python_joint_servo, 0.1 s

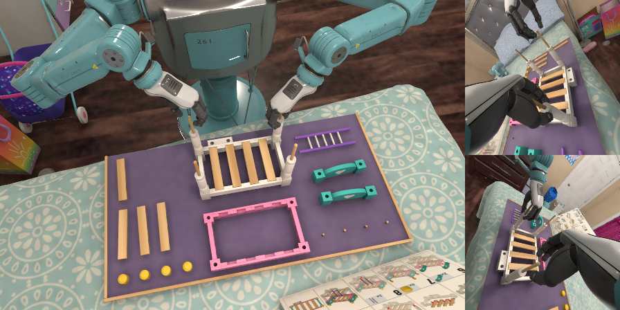R joints 98 47 -53 125 88 -83 19, 476 -117 246, 0 0 -100, 54 84 0, 33, tips 15 23 124, 24 70 125, 6 71 125. L joints 115 56 -91 128 87 -55 15, 478 120 166, 0 -1 -100, -50 87 -1, 18, tips 14 -31 124, 24 -64 125, 6 -63 125. Torso joints 121. Base. Camera 916 -65 876, -45 5 -89, 18 98 -3
right.servo_j([1.706, 0.822, -0.926, 2.184, 1.544, -1.447, 0.329])
right.gripper.move(0.033)
right.move_thumb(0.015, 0.023, 0.124)
right.move_index(0.024, 0.070, 0.125)
right.move_middle(0.006, 0.071, 0.125)
left.servo_j([2.012, 0.979, -1.593, 2.231, 1.516, -0.952, 0.256])
left.gripper.move(0.018)
left.move_thumb(0.014, -0.031, 0.124)
left.move_index(0.024, -0.064, 0.125)
left.move_middle(0.006, -0.063, 0.125)
torso.move(0.121)
base.move(0.000, 0.000, 0.000)

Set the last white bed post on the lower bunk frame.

right.servo_j([1.611, 0.865, -0.989, 2.235, 1.445, -1.354, 0.315])
left.servo_j([2.016, 0.975, -1.593, 2.234, 1.512, -0.959, 0.261])
left.gripper.move(0.020)
left.move_thumb(0.014, -0.029, 0.124)
left.move_index(0.024, -0.065, 0.125)
left.move_middle(0.006, -0.064, 0.125)
